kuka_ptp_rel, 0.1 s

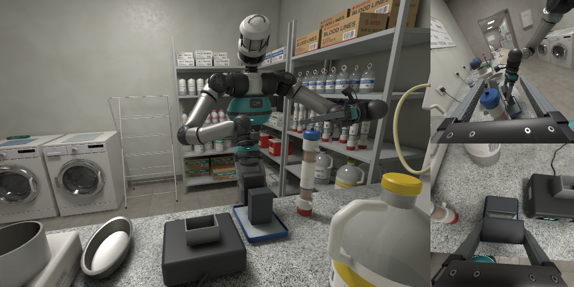R joints 23 39 -40 122 -159 88 49, 432 -153 118, 54 -1 -84, 0 -100 1, 70. L joints 44 41 -36 85 134 -78 90, 414 49 325, -16 -98 -12, -94 19 -28, 80. Torso joints 412. Camera 1001 -392 435, -95 19 -26, 20 98 -3

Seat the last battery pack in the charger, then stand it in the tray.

R: GRIP(59.9)
L: PTP_REL {A1 0.01, A2 -0.01, A3 0.00, A4 -0.05, A5 0.01, A6 -0.03, A7 -0.02}
